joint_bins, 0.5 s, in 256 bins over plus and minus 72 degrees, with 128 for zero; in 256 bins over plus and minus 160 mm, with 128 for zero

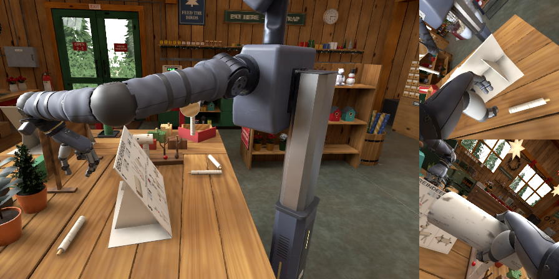R joints 35 16 -42 140 27 -86 25, 405 40 355, 29 33 -90, 62 65 44, 69, tips 18 6 125, 22 96 126, 2 85 126, -13 86 122, -27 102 103. L joints 26 81 -31 75 109 -102 -136, 367 555 213, 14 4 -99, 56 82 11, 38, tips 15 -20 124, 24 -73 125, 6 -73 125, -10 -40 66, -21 -39 59. Torso joints 862. Base. Camera -374 806 562, 62 -72 -33, -75 -66 2

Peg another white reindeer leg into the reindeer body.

128 128 128 128 128 128 128 145 128 128 128 128 128 128 128 128 128 128 128 128 127 127 129 121 115 120 114 104 142 104 100 128 128 128 128 128 128 128 128 128 128 128 128 128 128 128 128 128 128 128
